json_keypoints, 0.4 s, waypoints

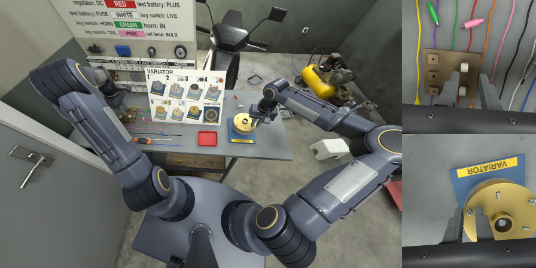R 504 -131 110, 0 0 -100, -11 99 0, 16. L 403 584 93, 0 0 -100, -95 -31 0, 28. Base. Head 17 59. Camera 39 21 676, 50 15 -85, 29 -96 0
{"right": {"points": [504.5, -131.4, 229.7, 506.0, -149.4, 109.7, 502.1, -113.4, 109.7]}, "left": {"points": [402.3, 584.0, 212.5, 379.7, 576.1, 92.5, 425.7, 591.0, 92.6]}, "base": [0.0, 0.0, 0.000], "head": [0.293, 1.022]}

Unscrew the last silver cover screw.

{"right": {"points": [504.3, -131.1, 231.7, 493.3, -145.5, 111.7, 515.5, -116.9, 111.7]}, "left": {"points": [402.2, 583.9, 212.7, 379.6, 576.0, 92.6, 425.6, 590.9, 92.7]}, "base": [0.0, 0.1, 0.000]}
